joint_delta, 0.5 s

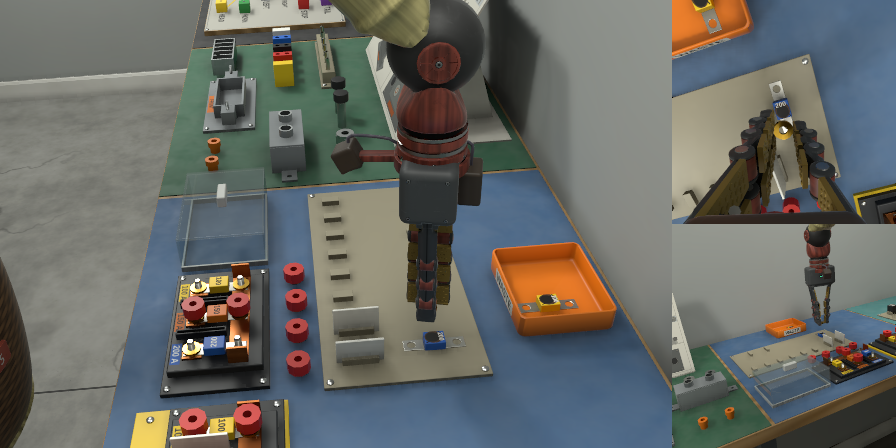R joints -7 31 32 73 0 43 8, 684 78 76, 1 1 -100, -3 -100 -1, 18. Torso joints 302. Camera 696 -511 583, -15 81 -57, 99 15 -4

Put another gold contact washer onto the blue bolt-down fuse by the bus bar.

R506368568658494411783497
